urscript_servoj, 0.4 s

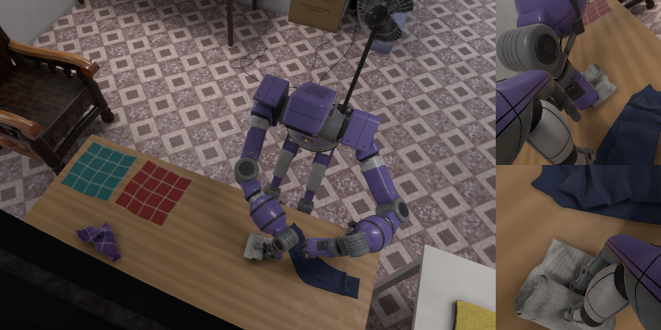R joints 110 -3 -95 57 75 -90 -44, 549 6 838, 21 -74 -64, -18 62 -77, 6, tips 14 28 126, 23 47 125, 7 50 126, -10 43 56. L joints 81 48 -32 98 90 -89 -37, 512 194 962, 1 0 -100, -26 97 0, 24, tips 15 -19 124, 15 -74 125, 7 -43 74, -10 -40 66. Torso joints 387. Base. Camera 948 116 2184, -47 -21 -86, -43 90 1
servoj([1.9154, -0.0600, -1.6631, 0.9908, 1.3108, -1.5721, -0.7729]) # right
rq_move(239) # right
set_thumb([0.014, 0.028, 0.126]) # right
set_index([0.023, 0.047, 0.125]) # right
set_middle([0.007, 0.050, 0.126]) # right
set_ring([-0.010, 0.043, 0.056]) # right
servoj([1.4205, 0.8309, -0.5642, 1.7162, 1.5784, -1.5607, -0.6472]) # left
rq_move(191) # left
set_thumb([0.015, -0.019, 0.124]) # left
set_index([0.015, -0.074, 0.125]) # left
set_middle([0.007, -0.043, 0.074]) # left
set_ring([-0.010, -0.040, 0.066]) # left
set_torso([0.387])
set_base([0.000, 0.000, 0.0000])

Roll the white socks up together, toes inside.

servoj([1.9204, -0.0662, -1.6588, 0.9896, 1.3130, -1.5796, -0.7709]) # right
rq_move(172) # right
set_thumb([0.015, 0.023, 0.125]) # right
set_index([0.024, 0.072, 0.126]) # right
set_middle([0.006, 0.071, 0.126]) # right
set_ring([-0.010, 0.040, 0.066]) # right
